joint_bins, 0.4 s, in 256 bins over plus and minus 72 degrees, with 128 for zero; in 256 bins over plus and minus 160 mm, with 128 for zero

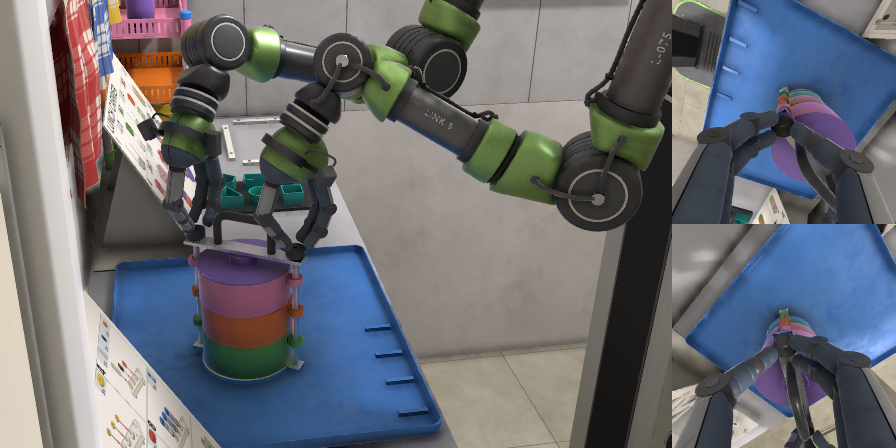R joints -18 26 82 22 -74 146, 633 0 219, 0 -1 -100, -61 -79 1, 12, tips 0 -15 146, 12 14 147, -12 15 148. L joints -25 5 111 -26 -86 -142, 504 77 218, -2 0 -100, 95 31 -1, 12, tips 0 15 145, 12 -14 147, -12 -14 147. Torso joints 755. Base. Camera 660 1103 761, -18 -87 -45, -98 19 2

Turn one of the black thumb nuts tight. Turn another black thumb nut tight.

131 140 107 147 96 68 24 128 128 128 128 128 128 128 127 127 126 138 113 110 93 181 23 128 128 128 128 128 128 128 128 128 128 128 128 128
